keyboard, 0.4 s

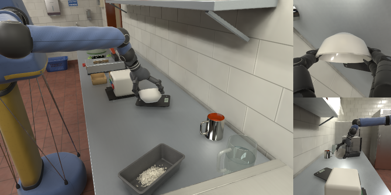R 6 482 1067, 42 89 19, -86 32 40, 114, tips 0 -66 177, 15 67 178, -15 74 178. Camera 639, -2 43 90, 100 4 0

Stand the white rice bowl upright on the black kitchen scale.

> d1 f17 w89 i15 j1 x15
